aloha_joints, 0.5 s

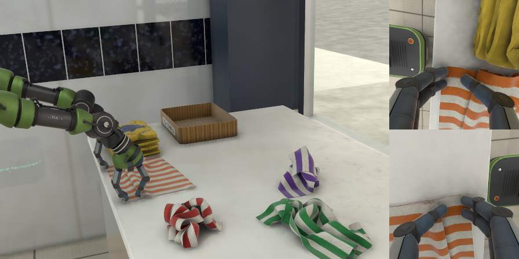R joints -13 8 62 -17 -32 -156, 542 -128 21, 0 0 -100, -100 -1 0, 20, tips 0 -19 145, 12 18 147, -12 18 147. L joints -10 4 67 -15 -33 -157, 524 157 21, 0 0 -100, 100 5 0, 20, tips 0 19 145, 12 -18 147, -12 -18 147. Torso joints 841. Base. Camera 340 -1486 644, 28 91 -30, 95 -30 -5
[-0.177, 0.075, 1.164, -0.267, -0.568, -2.740, 0.16, 0.000, 0.019, 0.145, 0.012, -0.018, 0.147, -0.012, -0.018, 0.147, -0.234, 0.143, 1.080, -0.288, -0.552, -2.720, 0.16, 0.000, -0.019, 0.145, 0.012, 0.018, 0.147, -0.012, 0.018, 0.147, 0.841, 0.000, 0.000, 0.000]

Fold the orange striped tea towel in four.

[-0.175, 0.093, 1.141, -0.267, -0.563, -2.741, 0.32, 0.000, 0.029, 0.145, 0.012, -0.028, 0.147, -0.012, -0.028, 0.147, -0.232, 0.162, 1.054, -0.289, -0.544, -2.720, 0.32, 0.000, -0.029, 0.145, 0.012, 0.028, 0.147, -0.012, 0.028, 0.147, 0.841, 0.000, 0.000, 0.000]
